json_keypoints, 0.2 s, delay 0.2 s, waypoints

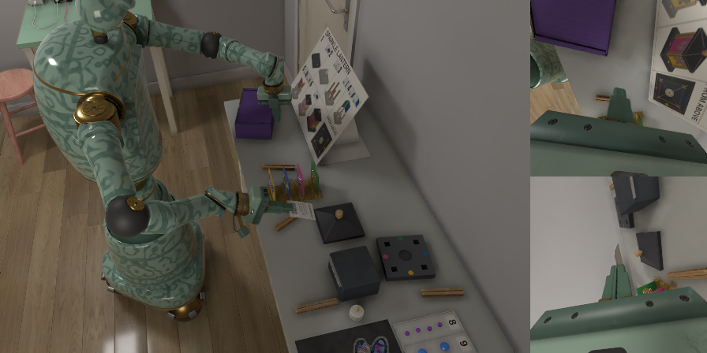R 539 -376 955, 95 2 -31, -31 0 -95, 0. L 557 50 929, 7 -3 -100, 98 -21 7, 0. Base. Camera 439 -1198 1986, 3 68 -73, 99 -9 -4
{"right": {"points": [425.0, -378.5, 992.2, 542.1, -375.6, 964.1, 535.8, -375.6, 944.9]}, "left": {"points": [549.0, 53.6, 1048.9, 567.0, 48.0, 930.0, 547.5, 52.2, 928.5]}, "base": [0.0, 0.0, 0.000]}

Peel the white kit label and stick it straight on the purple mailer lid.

{"right": {"points": [402.2, -284.0, 1003.3, 519.3, -281.2, 975.3, 513.0, -281.3, 956.2]}, "left": {"points": [548.8, 54.4, 1048.5, 566.9, 48.5, 929.6, 547.4, 52.7, 928.1]}, "base": [0.1, -0.6, 0.000]}
